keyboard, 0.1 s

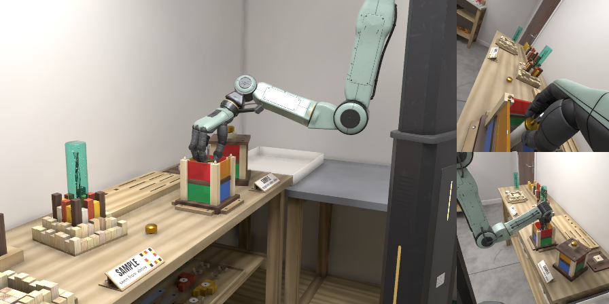R -59 344 1461, -11 99 -8, -83 -14 -55, 23, tips 19 32 149, 31 73 150, 8 74 150, -14 49 79. Base. Camera 467, 0 21 98, 100 -1 0

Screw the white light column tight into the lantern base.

> e1 x16 index 0 -2 -1 middle 0 -1 0
